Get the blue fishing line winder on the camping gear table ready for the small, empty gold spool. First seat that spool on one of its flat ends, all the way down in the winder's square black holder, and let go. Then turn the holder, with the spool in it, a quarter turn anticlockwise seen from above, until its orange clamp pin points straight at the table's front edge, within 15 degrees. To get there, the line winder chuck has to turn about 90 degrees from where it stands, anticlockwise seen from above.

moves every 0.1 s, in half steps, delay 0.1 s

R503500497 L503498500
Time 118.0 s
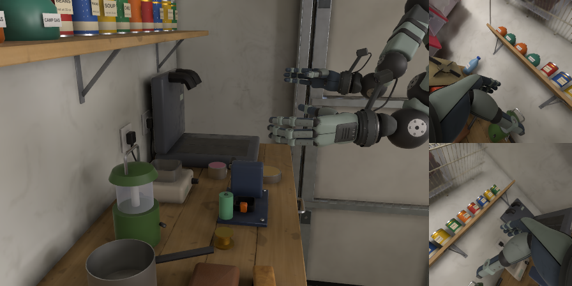C518 R555532497406488468468503595081t513490603i518589604m503590605r489590602e641489508 L532540407425494566566488574081t513510603i518411604m503411605r489410602e605495358

R499500493504498499500
R492500488514494498500
R488500484523490496500e530498522 L504500499
R487502479527488495500e532492512
R484502476527486495500e519478476
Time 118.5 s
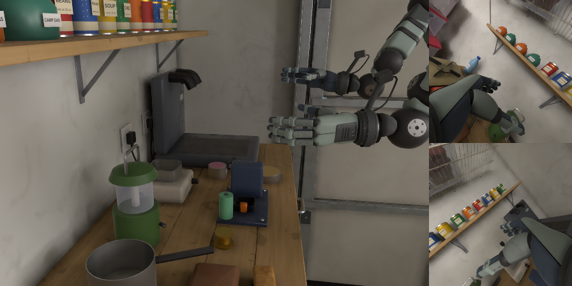C518 R552533494407494463463493593081t513490603i518589604m503590605r489590602e645489511 L532540407425494566566488574081t513510603i518411604m503411605r489410602e605495358

R482504473532486493500
R478504469536484495500e482474425
R475508466537482494500e470492444
R471514464543480491500e459502451
R468522461550478490500
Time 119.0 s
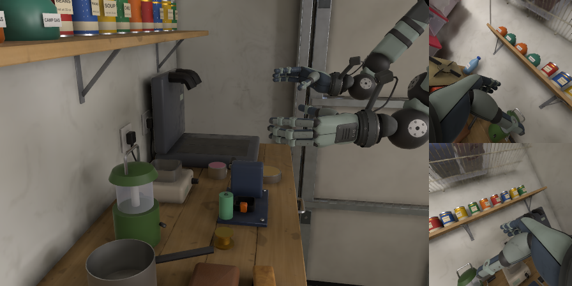C518 R546536487413513452450468581081t513490603i518589604m503590605r489590602e644484499 L532540407425494566566488574081t513510603i518411604m503411605r489410602e605495358

R466532458553476491500
R466536458552476492500
R464540457552476492500
R467542457553478491500
R469546458553478491500
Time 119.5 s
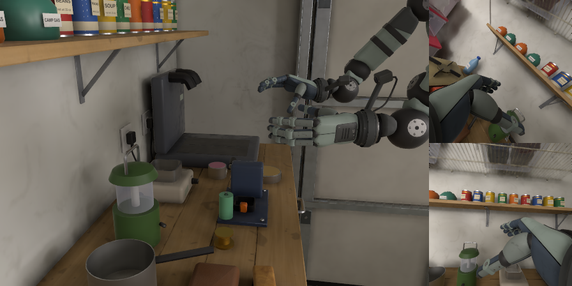C518 R537547476427545449432442545081t513490603i518589604m503590605r489590602e632487487 L532540407425494566566488574081t513510603i518411604m503411605r489410602e605495358

R467550460552478489500
R468554461552478489500
R468556461553478491500
R468556461552478492500e468532472
R470558460550478490500e471530488
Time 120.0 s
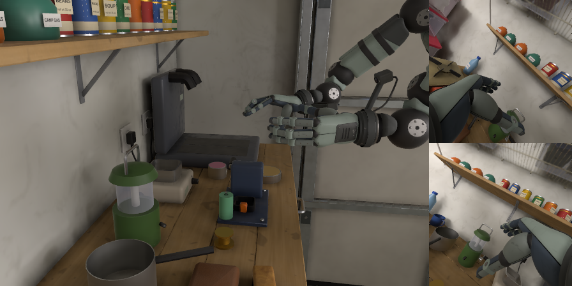C518 R528562465442573465422438498081t513490603i518589604m503590605r489590602e622494475 L532540407425494566566488574081t513510603i518411604m503411605r489410602e605495358

R473560463550478490500e473530500
R473562463553478491500e471534494
R472562466553478491500e471536491
R474562464552478489500e469540492
R477562465552478489500e469542492
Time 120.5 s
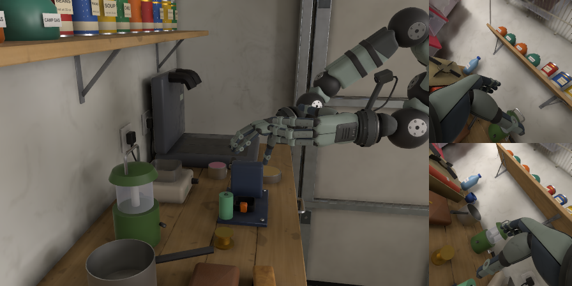C518 R520580456454588493422456455081t513490603i518589604m503590605r489590602e615502472 L532540407425494566566488574081t513510603i518411604m503411605r489410602e605495358

R478560466552478492500e470546487
R478558469552478492500e470552484
R479558470550478490500e470558481
R481558472536484492500e470564487
R483556475519492497500e472566495
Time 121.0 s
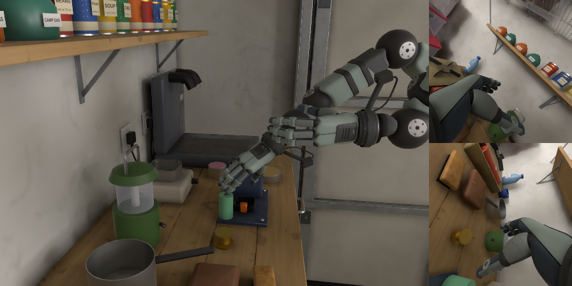C518 R514596448460588526432491427081t513490603i518589604m503590605r489590602e607514469 L532540407425494566566488574081t513510603i518411604m503411605r489410602e605495358

R486548481e477560501
R491536487501500502500e482548500
R496518495
hold
R503498500
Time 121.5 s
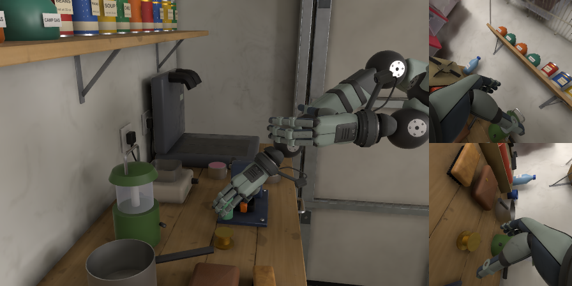C518 R510606445460587530433495426081t513490603i518589604m503590605r489590602e603526468 L532540407425494566566488574081t513510603i518411604m503411605r489410602e605495358

hold
hold
hold
R504496502
R505496503
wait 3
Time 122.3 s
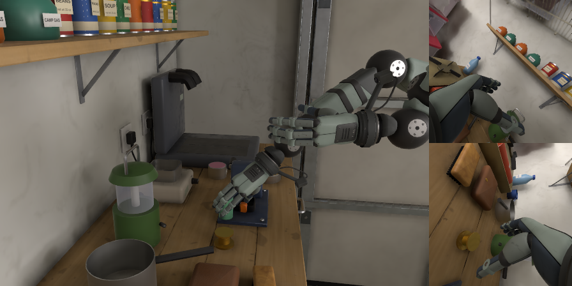C518 R510606445460586530433494426081t513490603i518589604m503590605r489590602e603526468 L532540407425494566566488574081t513510603i518411604m503411605r489410602e605495358

R498508501t500503501i500497501m500497500r500497500
R494518502t500505501i500495501m500495500r500495500
R491528502m500495500r500495500
R490534504t500504500i500495500m500495500r500495500
R490536504t500502500i500499500m500499500r500496500
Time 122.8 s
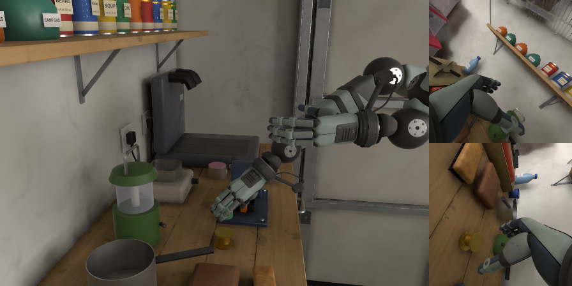C518 R509611445460587530433495426077t513494604i518584605m503585605r490585602e601530468 L532540407425494566566488574081t513510603i518411604m503411605r489410602e605495358

R490536504502498499500t500510501i500495501m500498500
R491538505t500502500i500499500r500499500
R493538504t500505501i500498500
R495534504t500497499i500501499m500498500
R498526504t500498500
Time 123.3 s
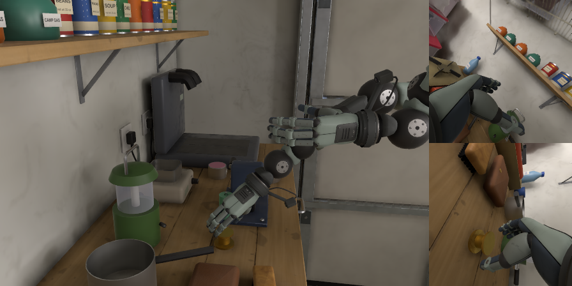C518 R505621446460587530434496425069t513500605i518580606m503582605r490582602e599543468 L532540407425494566566488574081t513510603i518411604m503411605r489410602e605495358

R501518504
R503512503
hold
hold
R503498500
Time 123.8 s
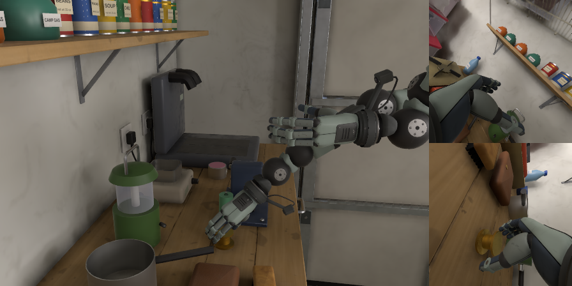C518 R505625446460587530434496425071t513498605i518581605m503581605r490582602e599549467 L532540407425494566566488574081t513510603i518411604m503411605r489410602e605495358

hold
R504498502
Ri500497500m500498500r500498500
Rt500504500i500493500m500495500r500495500
Rt500507500i500490500m500492500r500492500
Rt500510499i500489500m500490500r500490500
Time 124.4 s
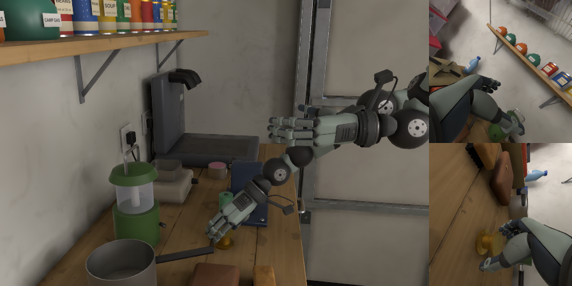C518 R504625446460587530434496425068t513499605i518578605m503579605r490580602e599549467 L532540407425494566566488574081t513510603i518411604m503411605r489410602e605495358

Rt500510499m500489500r500489500
Rt500510500i500494500m500493500r500490500
Rt500504500i500495500m500495500r500495500
Rt500499500i500499500m500499500r500496500
Rt500504500i500497500m500499500r500496500
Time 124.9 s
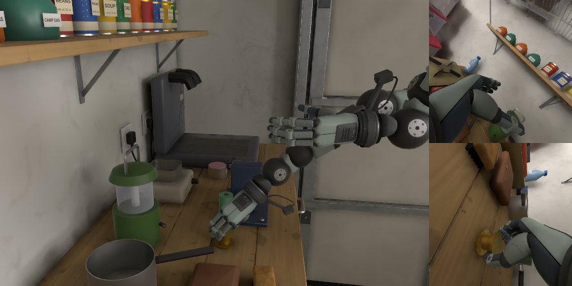C518 R504625446460587530434496425044t513511605i518567605m503567605r490566602e599549467 L532540407425494566566488574081t513510603i518411604m503411605r489410602e605495358

Rt501511499i500495500m500498499r500497500
Rt501516498i500492499m500497499
Rt501514498
Rt501514498i499490499m500495499r500498500
Ri499489499m500494499
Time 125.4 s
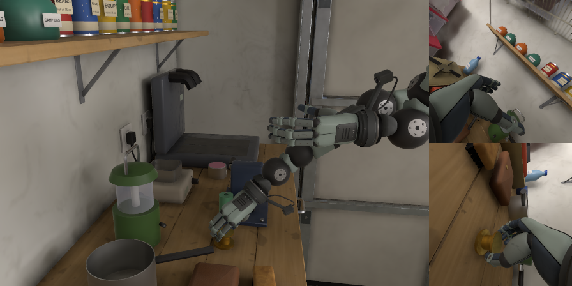C518 R504625446460587530434496425041t513513604i518567605m503566605r490562602e599549467 L532540407425494566566488574081t513510603i518411604m503411605r489410602e605495358

Rr500498500
Rm500495499
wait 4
R510482502
R517464504
R524444509500506503500
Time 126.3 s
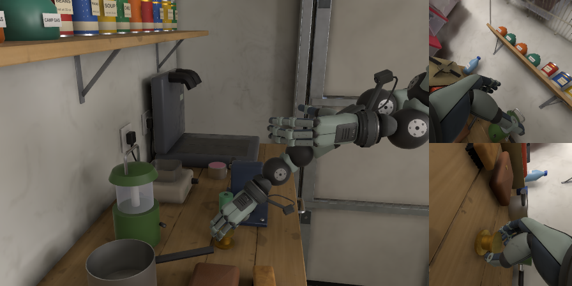C518 R505624446460587530434496425041t513512604i517566605m503565605r490560602e599547467 L532540407425494566566488574081t513510603i518411604m503411605r489410602e605495358

R530434516498512501500
R534432526500522500500
R535440533500530500500
R533452538500534500500e515448505
R529464539500536500500e510466515
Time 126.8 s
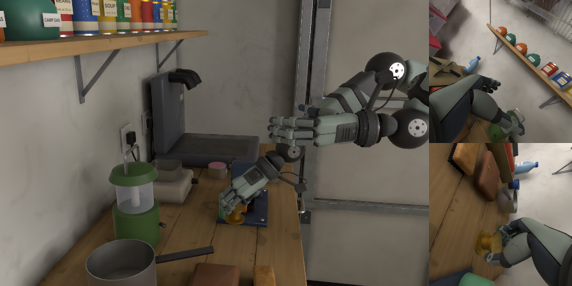C518 R512609451464586536423495436041t513512604i517566605m503565605r490560602e603525468 L532540407425493566566488574081t513510603i518411604m503411605r489410602e605495358

R526474538500536500500
R523480538500534500500
R522482540500534500500
R522486540500536500500
R520492541500536500500
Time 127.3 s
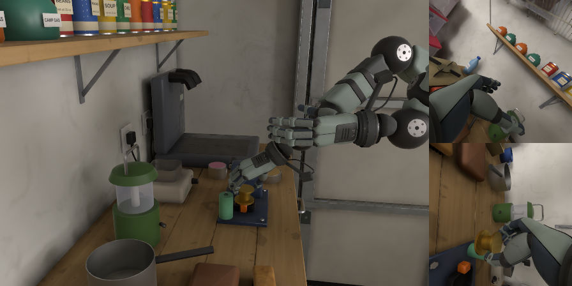C518 R519602462478587545407495464041t513512604i517566605m503565605r490560602e606518469 L532540407425494566566488574081t513510603i518411604m503411605r489410602e605495358

R517496544502536499500
R514500546502534499500
R514504549500534500500t500514498m501496500
R511510555501536502500
R506520558501534502500
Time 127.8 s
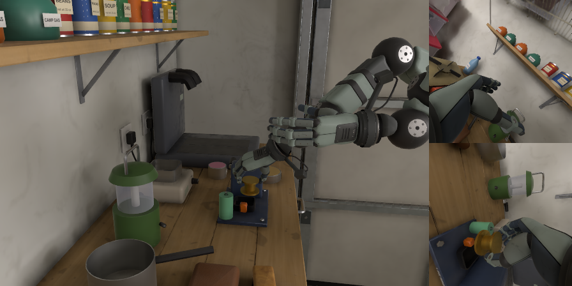C518 R523602474494587550400495496041t513512604i517566605m503565605r490560602e605519468 L532540407425494566566488574081t513510603i518411604m503411605r489410602e605495358

R499528557500526500500t500510499i500493499m500497499
R495532552500518500500
R492530539
R493522525
R496510511
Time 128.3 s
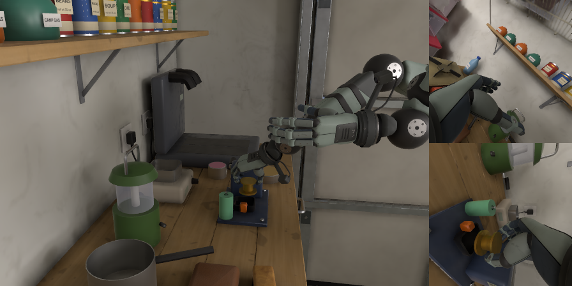C518 R522609487505586550402495517041t512512604i518566605m503565605r490560602e601529470 L532540407425494566566488574081t513510603i518411604m503411605r489410602e605495358

Rt500513498i500491499
Rt500514498m500496500
Rt501515498i500490499
Rt501512499i499491499
Rt501510499i499493499m500497499
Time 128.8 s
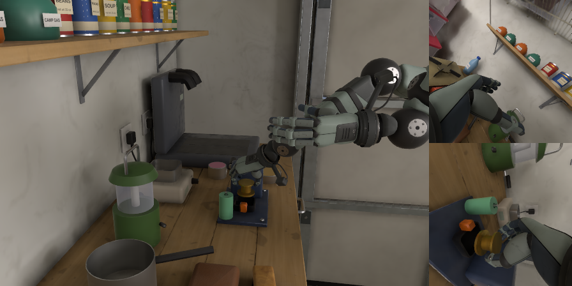C518 R521611489504586550402495517041t512512604i518566605m503565606r490560602e601531470 L532540407425494566566488574081t513510603i518411604m503411605r489410602e605495358

R502502499497500500500
R499510498494500500500
R497518500494500500500
R500522500
R503524500
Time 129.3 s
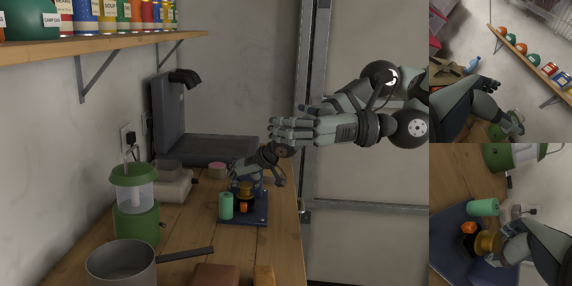C518 R520613488504588548402496517041t512512605i517566605m503565605r490560602e601533471 L532540407425494566566488574081t513510603i518411604m503411605r489410602e605495358

R503524500498500501500
R503522500
R504518502
R504514502
R503508500
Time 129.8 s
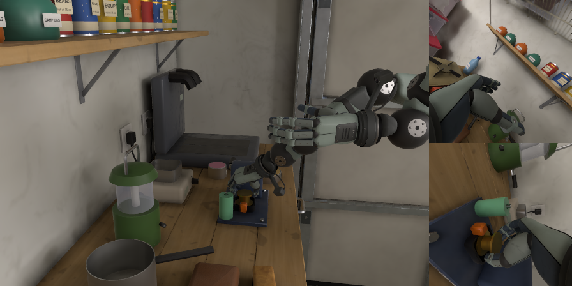C518 R520620488504588547402496517041t512512605i517566605m503565605r490560602e600538471 L532540407425494566566488574081t513510603i518411604m503411605r489410602e605495358

R503504500
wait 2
Rt501508499i500494499m500498499
Rt500503500i500498500m500499500
R503496500t500499500i500501500m500501500
Rr500501500
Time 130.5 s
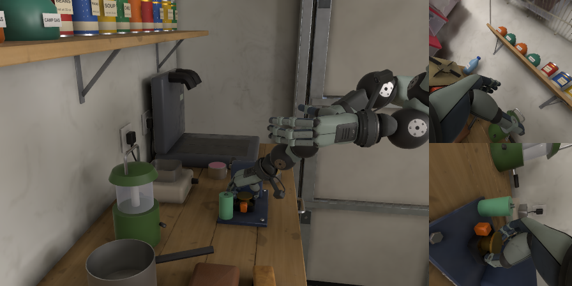C518 R520621488504588547402496517043t512511605i518567605m503566605r490560602e599539471 L532540407425494566566488574081t513510603i518411604m503411605r489410602e605495358

R504496502496502501500t500499500i500501500m500501500r500502500
R504496502493504504500t500499500i500501500m500501500
R504496502491506505500t500497500i500503500m500503500r500504500
R505496503487508506500t500494500i500506500m500507500r500509500
R504496505484508506500t500492500i500509500m500510500r500513500
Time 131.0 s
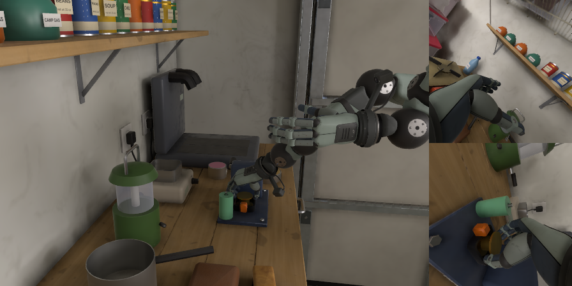C518 R521621488504591542402494521048t512509605i518570605m503568605r490563602e600538472 L532540407425494566566488574081t513510603i518411604m503411605r489410602e605495358

R503498503487506506500t501490500i500511500m500511500r500515500
R504506502493504504500t501490500i500510500m500511500r500514500
R504512499
R503518497
R503520497
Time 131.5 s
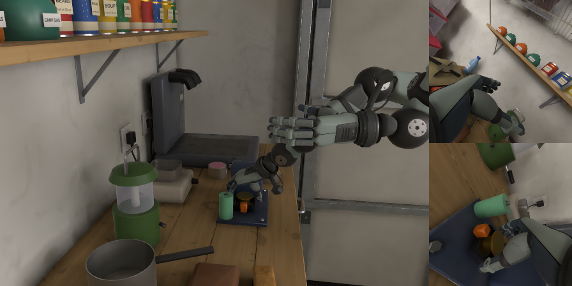C518 R521622488502594535403493525075t513495605i518584605m503583606r490583602e600537476 L532540407425494566566488574081t513510603i518411604m503411605r489410602e605495358

R503516500
R503510500r500501500
hold
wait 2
Rt500503500i500497500m500497500r500497500
Rt500506500i500493500m500494500r500494500
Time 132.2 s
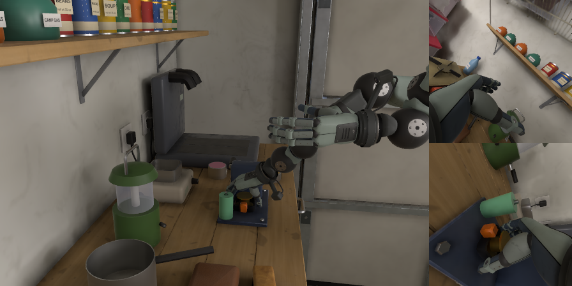C518 R521626488502594535403493525076t513495605i518584605m503584606r490584602e599540475 L532540407425494566566488574081t513510603i518411604m503411605r489410602e605495358

Rt500509500i500491500m500491500r500491500
Rt500503500i500499500m500499500r500495500
Rt500507501i500498501m500499500r500496500
Rt500512501i500495501m500497500
R504498502500494500500t500513500
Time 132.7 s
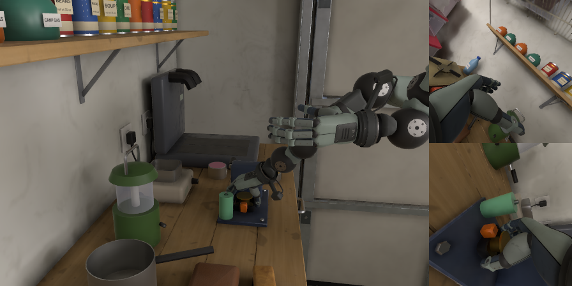C518 R521626488502594535403493525063t513503605i518577606m503579606r490575602e599540475 L532540407425494566566488574081t513510603i518411604m503411605r489410602e605495358

R504498502500486500500i500494500m500496500
R504500502500474500500
R504500502500462500500i500493500m500495500r500499500
R507498502500456500500t501512500m501494500r500498500
R507500502500452500500
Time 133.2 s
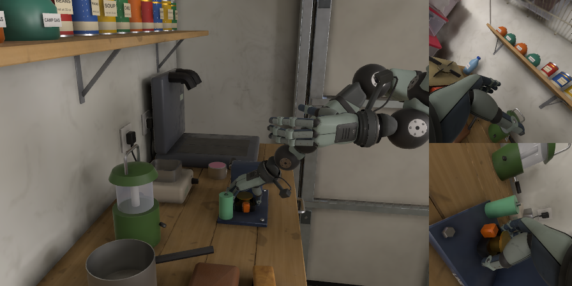C518 R521626488494594535400493503061t513504605i518576606m503578606r490574602e600535480 L532540407425494566566488574081t513510603i518411604m503411605r489410602e605495358

R507500502500452500500
R506500500499454498500e508496546
R506500500502454499500
R506500500507454502500
R506500500512456505500
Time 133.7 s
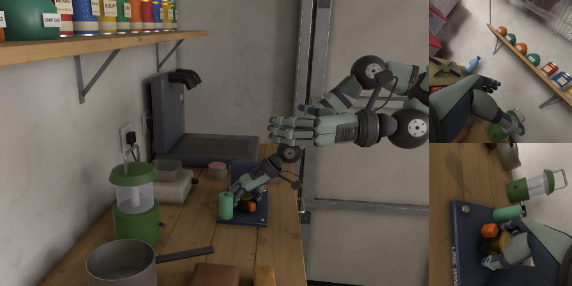C518 R521626488480593530409493460060t513504605i518576606m504578606r490573602e602531490 L532540407425494566566488574081t513510603i518411604m503411605r489410602e605495358

R507500499518458508500
R506500498521460511500
R506502498522460513500
R507502499522462516500
R507500499522462518500
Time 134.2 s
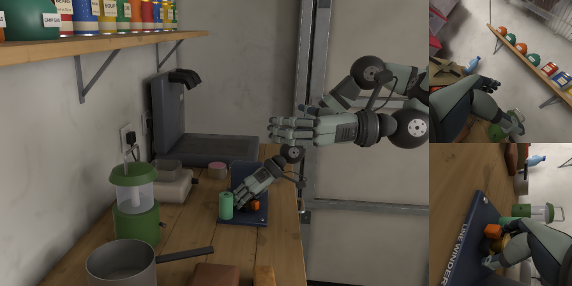C518 R521626488459584535431496428060t513504605i518576606m504578606r490573602e602531492 L532540407425494566566488574081t513510603i518411604m503411605r489410602e605495358

R507502499520462520500
R506502500517462520500
R507500502514462519500
R505500503510460518500
R504500502508464515500
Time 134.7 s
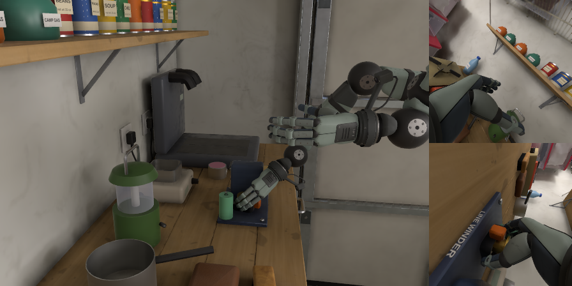C518 R522626488433569527461499408060t514504605i518576606m504577606r490573602e602535494 L532540407425494566566488574081t513510603i518411604m503411605r489410602e605495358

R503500500505474509500
R503500500503484503500
Rt498513499i500493500m499496499
hold
hold
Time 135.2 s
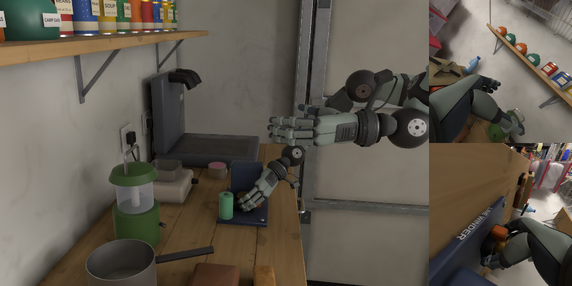C518 R522626489426565517477500403060t514504605i518576606m503577605r490573602e602541497 L532540407425494566566488574081t513510603i518411604m503411605r489410602e605495358

hold
R503496497t499507500i500497500m500498500
R503494497t501500500i500500501m501500500
R502492499t500499500i500501500m500501500r500501500
R503490497m500501500
R506482495t499499500i500501500m500502500r500502500
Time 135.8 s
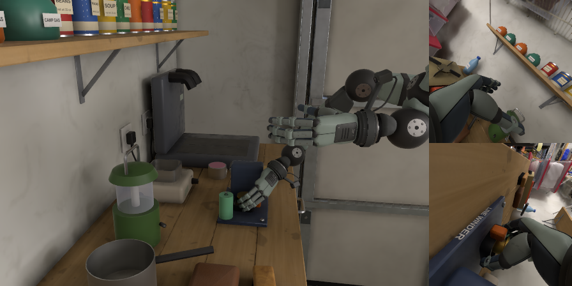C518 R522625488426565517477499403063t515502605i517577606m503577605r490573602e602541497 L532540407425494566566488574081t513510603i518411604m503411605r489410602e605495358

R512472492i500502500m500502500r500502500
R523460490499502498500t499495500i500505500m500505500r500506500
R533448489497506497500t499493500i500507500m500507500r500510500
R546434489492512491500r500510500
R559426491488518486500t499496500
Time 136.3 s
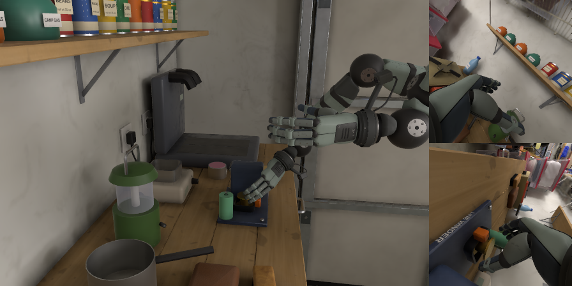C518 R527616486428566518474498403076t513496605i518584606m503584605r489581603e603530495 L532540407425494566566488574081t513510603i518411604m503411605r489410602e605495358

R567426494487522485500
R571426499485522483500
R572430506484522485500
R570436513487520485500
R563446520488518486500
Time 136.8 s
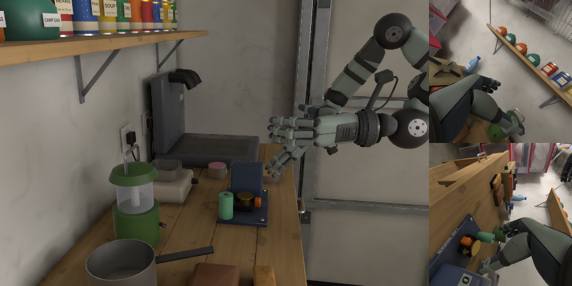C518 R545597486442578522455491411080t513493604i518585606m503586605r489585603e615505492 L532540407425494566566488574081t513510603i518411604m503411605r489410602e605495358

R553458520489514488500
R538472519492510491500
R525482513495508494500
R514490507
hold
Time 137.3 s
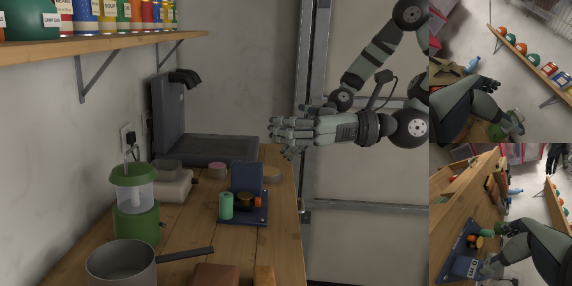C518 R556589491451584522445489417080t513493604i518585606m503586605r489585603e626493492 L532540407425494566566488574081t513510603i518411604m503411605r489410602e605495358

hold
hold
hold
hold
R502500499
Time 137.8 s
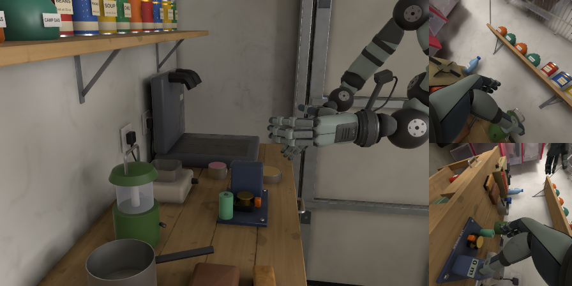C518 R556588491451584522445489417080t513493604i518585606m503586605r489585603e626493492 L532540407425494566566488574081t513510603i518411604m503411605r489410602e605495358

hold
hold
R502498499
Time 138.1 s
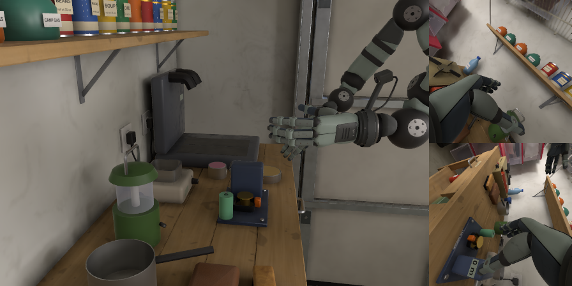C518 R556589491451584522445489417080t513493604i518585606m503586605r489585603e626493492 L532540407425494566566488574081t513510603i518411604m503411605r489410602e605495358

hold
hold
hold
hold
hold
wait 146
done
